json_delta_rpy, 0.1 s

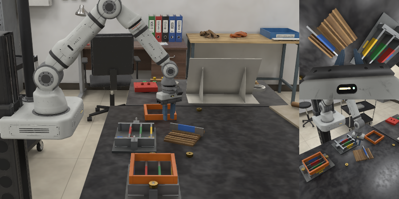R 586 41 105, 0 0 -100, -83 -56 0, 28. Base. Camera 543 -1612 719, -3 95 -31, 100 3 1

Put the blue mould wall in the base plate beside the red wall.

{"arm": {"position": {"x": 14.6, "y": 6.3, "z": -0.9}, "rotation": {"roll": 0.0, "pitch": 0.1, "yaw": 6.8}}}
